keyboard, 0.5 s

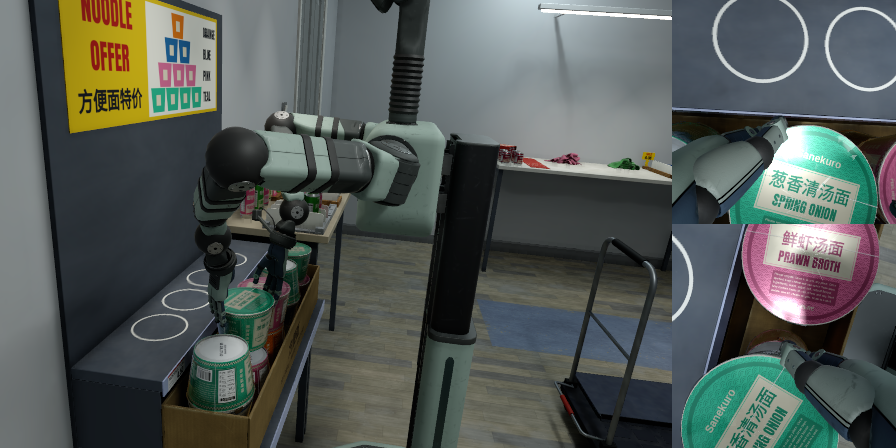R -164 482 1052, -61 49 -62, 30 87 39, 26, tips 50 78 71, 27 111 91, 4 123 93, -18 111 92. L -186 475 1013, 49 47 73, 50 -84 20, 27, tips 50 -79 70, 27 -114 89, 5 -124 92, -19 -118 86. Base. Camera 773, 2 29 96, 100 -7 0

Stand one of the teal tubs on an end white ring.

R> a72 r57 s20 q10 x2 L> a65 r56 s21 q10 x3 index 1 0 -1 middle 0 0 1
